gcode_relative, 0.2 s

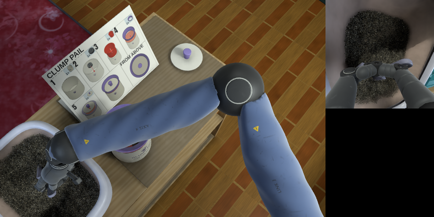R 820 126 117, 7 35 -94, -21 92 32, 0, tips 0 -2 164, 15 -27 117, -15 32 178. Base. Camera 444 -28 1173, 30 -26 -92, -65 -76 0

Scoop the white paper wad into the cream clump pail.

G91 G1 X15.5 Y1.8 Z-12.4 A-1.4 B-4.3 C4.3 S0.0
